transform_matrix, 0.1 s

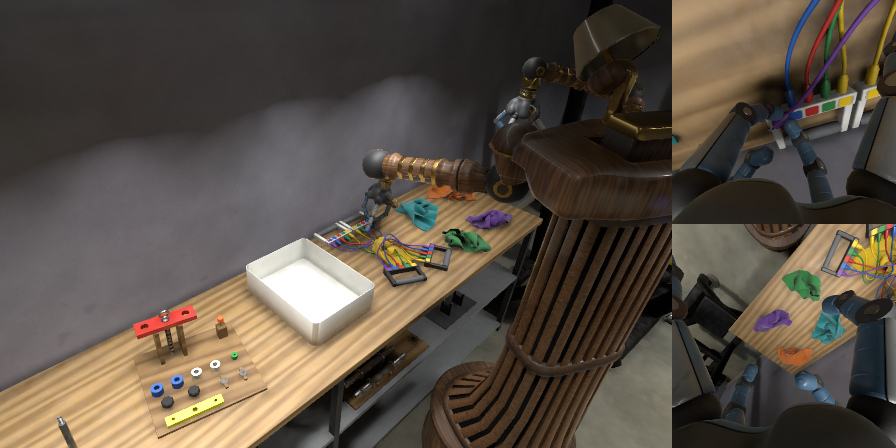R 518 -107 504, 0 0 -100, 89 46 0, 163, tips 0 -148 155, 80 0 179, 0 35 132, -80 0 179. L 775 361 43, 8 20 -98, -86 51 3, 163, tips 0 148 155, 15 0 178, 0 -34 132, -12 1 176. Base. Camera -903 1095 1170, 80 -26 -54, -28 -96 5
right matrix: -0.465 0.886 0.000 0.518 0.886 0.465 -0.003 -0.107 -0.003 -0.001 -1.000 0.504; gripper: 0.163; thumb: 0.000 -0.148 0.155; index: 0.080 0.000 0.179; middle: 0.000 0.035 0.132; ring: -0.080 0.000 0.179
left matrix: -0.507 -0.858 0.078 0.775 -0.836 0.512 0.197 0.361 -0.209 0.035 -0.977 0.043; gripper: 0.163; thumb: 0.000 0.148 0.155; index: 0.015 0.000 0.178; middle: 0.000 -0.034 0.132; ring: -0.012 0.001 0.176
base: 0.000 0.000 0.000

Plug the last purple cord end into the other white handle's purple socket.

left matrix: -0.507 -0.858 0.083 0.775 -0.832 0.512 0.213 0.361 -0.226 0.039 -0.973 0.039; index: 0.001 0.000 0.170; middle: 0.000 -0.034 0.133; ring: 0.002 0.000 0.168
